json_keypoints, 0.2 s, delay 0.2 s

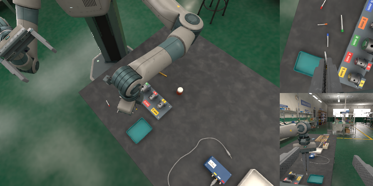R 573 -49 364, 65 76 -7, 75 -65 -14, 128. L 671 259 134, -1 -4 -100, -94 34 0, 5. Camera 891 339 793, -40 -7 -91, 1 100 -8
{"right": {"points": [495.7, -140.5, 372.5, 517.9, -1.2, 373.9, 628.6, -97.4, 353.8]}, "left": {"points": [672.9, 264.6, 254.0, 659.9, 263.7, 134.0, 683.0, 255.2, 134.1]}}

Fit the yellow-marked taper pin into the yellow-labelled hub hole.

{"right": {"points": [495.6, -140.5, 372.6, 517.8, -1.3, 374.0, 628.5, -97.5, 353.9]}, "left": {"points": [632.5, 280.7, 251.5, 636.2, 320.4, 137.9, 655.0, 313.5, 137.9]}}
